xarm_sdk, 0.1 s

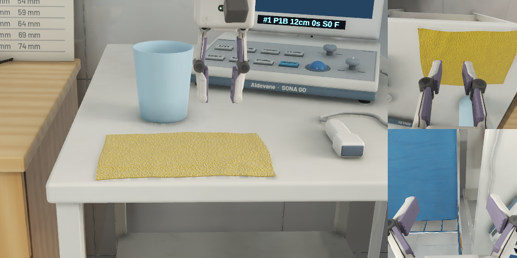R 680 -248 199, 0 0 -100, 0 100 0, 96. L 464 325 110, -1 1 -100, 0 100 1, 31. Camera -260 398 326, 93 -5 -35, -5 -100 2
right.set_servo_cartesian([679.7, -247.9, 199.4, -179.8, 0.0, 179.9])
right.set_gripper_position(850)
left.set_servo_cartesian([463.7, 325.4, 109.7, 179.2, -0.5, -179.9])
left.set_gripper_position(275)

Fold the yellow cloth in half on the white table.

right.set_servo_cartesian([679.9, -248.6, 199.0, -179.9, -0.1, 179.9])
left.set_servo_cartesian([491.4, 285.1, 82.0, 179.9, -0.2, -180.4])
left.set_gripper_position(196)
